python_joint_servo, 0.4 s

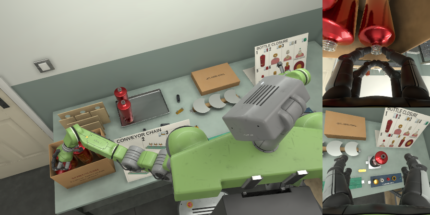R joints 25 -32 96 64 42 -106 88, 553 -373 360, 64 -14 -75, 13 -95 29, 126, tips 18 -74 147, 18 74 147, -18 74 147, -18 -74 147. L joints 63 28 26 51 -5 -93 -12, 257 835 216, -28 61 -74, -91 -41 0, 18, tips 19 17 146, 18 -17 145, -18 -4 146, -18 6 146. Torso joints 768. Base. Camera -209 272 1297, 58 -1 -82, -9 -99 -6
right.servo_j([0.433, -0.562, 1.681, 1.111, 0.727, -1.842, 1.529])
right.gripper.move(0.126)
right.move_thumb(0.018, -0.074, 0.147)
right.move_index(0.018, 0.074, 0.147)
right.move_middle(-0.018, 0.074, 0.147)
right.move_ring(-0.018, -0.074, 0.147)
left.servo_j([1.100, 0.488, 0.462, 0.893, -0.081, -1.627, -0.208])
left.gripper.move(0.018)
left.move_thumb(0.019, 0.017, 0.146)
left.move_index(0.018, -0.017, 0.145)
left.move_middle(-0.018, -0.004, 0.146)
left.move_ring(-0.018, 0.006, 0.146)
torso.move(0.768)
base.move(0.000, 0.000, 0.000)

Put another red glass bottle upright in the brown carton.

right.servo_j([0.436, -0.563, 1.680, 1.111, 0.729, -1.841, 1.527])
left.servo_j([1.100, 0.493, 0.468, 0.893, -0.076, -1.637, -0.208])
left.gripper.move(0.004)
left.move_thumb(0.019, -0.003, 0.137)
left.move_index(0.018, 0.011, 0.132)
left.move_middle(-0.018, 0.025, 0.127)
left.move_ring(-0.018, -0.023, 0.128)
